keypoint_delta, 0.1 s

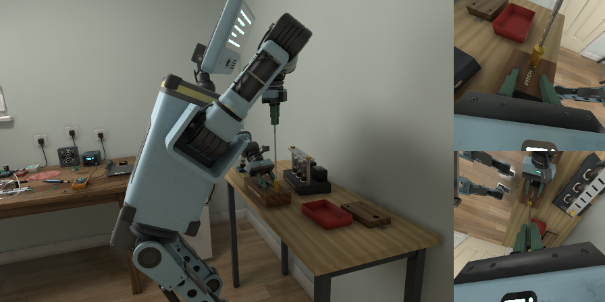R 176 161 1122, -1 100 0, 62 0 78, 7. L 160 435 1168, 35 59 -73, -90 0 -43, 45. Base. Camera 506, -1 23 97, 100 6 0

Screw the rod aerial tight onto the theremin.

R503501500498500513502500486 L501504501500504501500504502 B500500500
